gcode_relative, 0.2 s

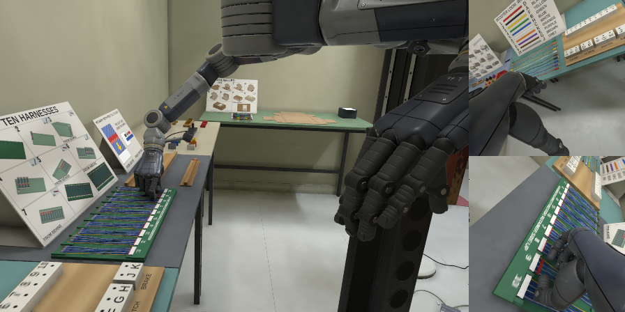R 472 -320 4, 0 0 -100, 33 94 0, 14, tips 17 26 107, 18 66 108, 6 43 73, -10 40 65, -22 39 58. L 302 380 274, 0 0 -100, -100 0 0, 96, tips 15 12 123, 21 -106 124, 4 -106 125, -13 -107 122, -28 -104 102. Base. Camera 559 603 411, -33 -90 -28, -94 33 4

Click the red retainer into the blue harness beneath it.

T1 G91 G1 X1.0 Y-0.3 Z0.2 A0.0 B0.0 C0.0 S13.9
T1 M100 (middle) 0.0 -0.1 1.2
